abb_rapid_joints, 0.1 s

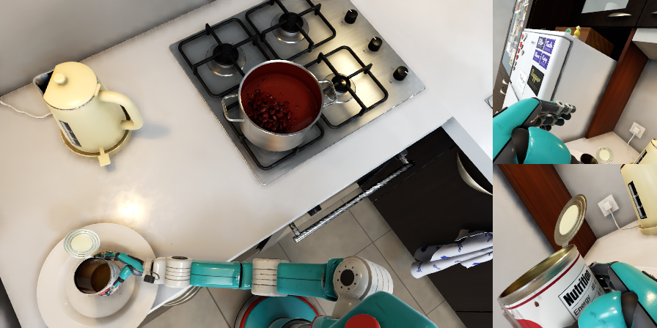R joints 40 -2 -10 59 -11 -5 103, 545 -62 77, 70 71 -2, 71 -70 4, 63, tips 12 -7 82, 13 72 80, 2 71 83, -8 71 79, -19 68 67. L joints 99 36 -24 141 59 -110 135, 276 67 388, 56 -80 -21, -83 -54 -11, 63, tips 10 8 81, 14 -69 82, 3 -70 83, -8 -70 80, -19 -69 68. Torso joints 405. Camera 283 -53 953, 2 -36 -93, -97 -21 7
T_ROB_R: MoveAbsJ [40.2,-1.6,-10.3,59.4,-11.1,-5.1,103.1], vmax, fine, tool0;
T_ROB_R: g_MoveTo 63.4;
T_ROB_R: Set_thumb [12.1,-6.8,81.6];
T_ROB_R: Set_index [13.2,72.2,80.4];
T_ROB_R: Set_middle [1.8,71.4,82.6];
T_ROB_R: Set_ring [-8.2,71.5,79.0];
T_ROB_R: Set_little [-18.7,68.5,67.5];
T_ROB_L: MoveAbsJ [98.8,35.7,-24.1,140.5,58.8,-109.9,134.9], vmax, fine, tool0;
T_ROB_L: g_MoveTo 63.4;
T_ROB_L: Set_thumb [9.9,7.6,81.3];
T_ROB_L: Set_index [13.9,-69.4,82.1];
T_ROB_L: Set_middle [2.6,-69.7,82.7];
T_ROB_L: Set_ring [-8.3,-70.2,80.2];
T_ROB_L: Set_little [-18.6,-68.6,67.6];
Set_torso [404.9];

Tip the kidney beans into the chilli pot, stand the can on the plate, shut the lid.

T_ROB_R: MoveAbsJ [40.1,-1.4,-10.4,59.6,-11.0,-5.1,103.2], vmax, fine, tool0;
T_ROB_R: g_MoveTo 53.7;
T_ROB_R: Set_thumb [12.2,38.6,77.5];
T_ROB_R: Set_index [12.7,51.2,83.6];
T_ROB_R: Set_middle [2.6,56.0,83.4];
T_ROB_R: Set_ring [-8.3,67.5,80.0];
T_ROB_R: Set_little [-18.8,68.2,67.6];
